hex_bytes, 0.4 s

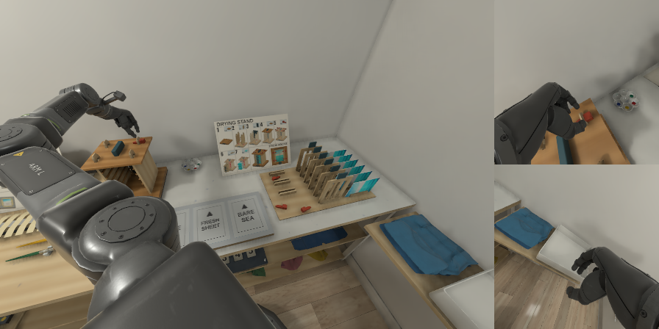R 522 409 -9, 0 100 0, 98 0 18, 34, tips 14 22 125, 23 71 125, 6 71 126, -10 40 66, -21 39 60. L -493 380 639, 18 98 1, 17 -2 -99, 14, tips 15 -26 124, 15 -68 125, 7 -43 73, -10 -41 65, -22 -40 58. Base. Head 46 42. Camera 675, 0 67 75, 100 0 0

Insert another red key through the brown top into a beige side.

800800800800800800A4B800800800800800800800800800800800800800800800A428A17F87B479F7C6F248027C3800800864802800800800800800800800800800800800800800800
